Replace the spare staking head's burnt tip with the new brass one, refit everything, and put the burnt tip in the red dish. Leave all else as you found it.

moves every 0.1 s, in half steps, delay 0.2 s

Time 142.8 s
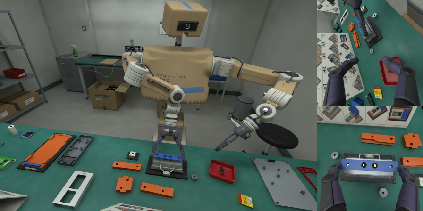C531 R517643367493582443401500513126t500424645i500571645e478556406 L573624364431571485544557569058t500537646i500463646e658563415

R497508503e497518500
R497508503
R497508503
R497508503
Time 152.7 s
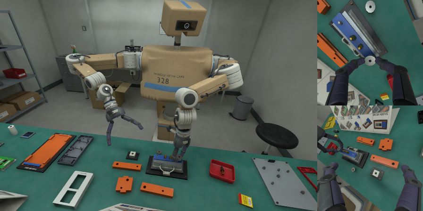C531 R466623378547571447412540475126t500416640i500584641e392558450 L530641364500600500582500557021t500519645i500482645e574549390

L502498504500620500500
L502498504500620500500e496496502
L503498505500622500500e497504500
L503498505501620501500e497506500
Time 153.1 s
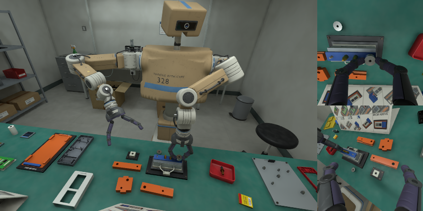C531 R466623378547571447412540475126t500416640i500584641e392558450 L530641364500600500595500470021t500519645i500482645e573545391

L503498505500620500500e497504500
L503498505500622500500e497504500
L504498504500622500500e496500502
L504498504500620500500e496500502
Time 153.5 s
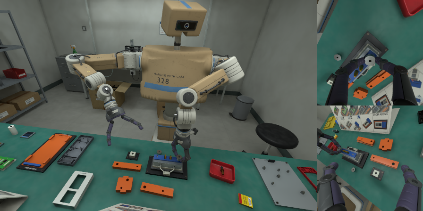C531 R466623378547571447412540475126t500416640i500584641e392558450 L530641364500600500536500407021t500519645i500482645e573545391

L504498504500620500500e497504500
L504498504500620500500e497504500
L506498502499618501500e501504499
L506498502499620501500e497506500
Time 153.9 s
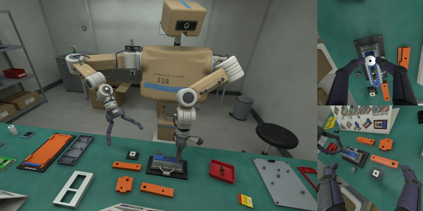C531 R466623378547571447412540475126t500416640i500584641e392558450 L530641364500600500449500414021t500519645i500482645e573544391

L506498502500622500500e497504500
L506498502500620500500e497504500
L506498502500620500500e497504500
L504498501499620501500e497504500
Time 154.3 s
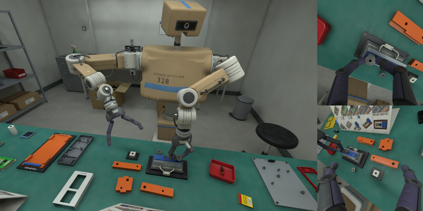C531 R466623378547571447412540475126t500416640i500584641e392558450 L530641364500600501401500485021t500519645i500482645e573544391

L504498501499620501500e497504500
L504498501497622500500e492500503
L504498501499614499500
L504496501500572500500
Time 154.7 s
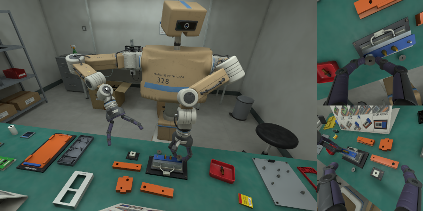C531 R466623378547571447412540475126t500416640i500584641e392558450 L530641364499600500426500568021t500519645i500482645e573544391

L504496501500524500500
L504498501500504500500
hold
hold
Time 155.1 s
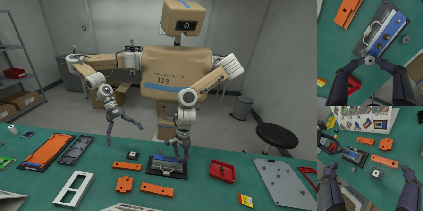C531 R466623378547571447412540475126t500416640i500584641e392558450 L530641364500600500452500588021t500519645i500482645e572543392

L503492503t500484494i500521492
L503488503500492500500t500495498i500508498
L503488503500450500500t500501500i500499500
L503490503500404500500t500503500i500498500
L503494503500382500500i500498499
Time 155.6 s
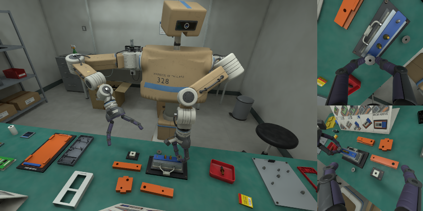C531 R466623378547571447412540475126t500416640i500584641e392558450 L530640364500600501446500584023t500520646i500481646e572543391

L503498503500380500500
L503498503500380500500t500501500
L503498503500380500500i500499500
L502498504501380499500
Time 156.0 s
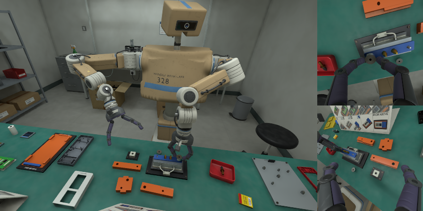C531 R466623378547571447412540475126t500416640i500584641e392558450 L530639364499600500401499515028t500523646i500479646e575548390

L503498503501380499500i500498501e493512499
L503498503500378500500t500501500e495500503
L503498503499378499500e495498503
L502498504500378500500i500498500e495502503
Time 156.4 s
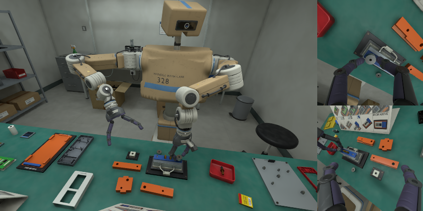C531 R466623378547571447412540475126t500416640i500584641e392557450 L530639364500600501426500433030t500523646i500478646e575550389

L502498504501380499500e493504499
L501494501500378500500i500499500e494498500
L503500503500378500500t500501500e493504505
L503496503500378500500e495506503
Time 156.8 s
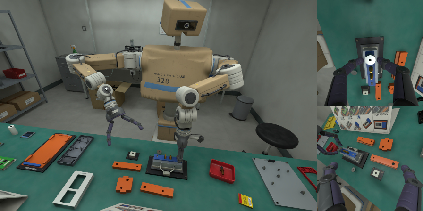C531 R466623378547571447412540475126t500416640i500584641e392558450 L530639364500600500507500400033t500524646i500476646e575550389

L504498504500378500500e496502502
L503498503501380501500e497500500
R501498501500498500500 L503498503501380501500e496502502
L503498503500376500500e494502500
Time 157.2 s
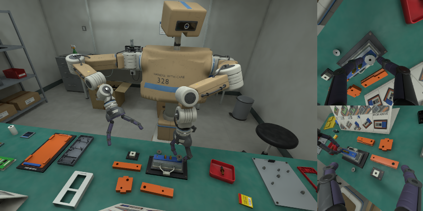C531 R466623378547571447412540475126t500416640i500584641e392558450 L530639364500600500582500443033t500525646i500476646e575550389

L503496503500380500500e496502502
L503496503500380500500e495504503
L503498503500382500500e493504505
L503496503500380500500e493502505
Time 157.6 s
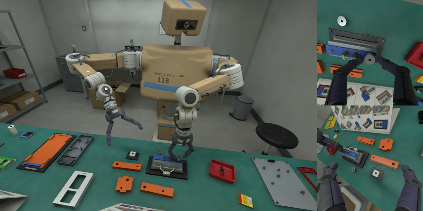C531 R466623378547571448412540475126t500416640i500584641e392558450 L530639364500600500596500529033t500525646i500476646e575551389

R503496503 L503496503501388501500e499504499
L503498503501428501500
L503500503500474500500
hold
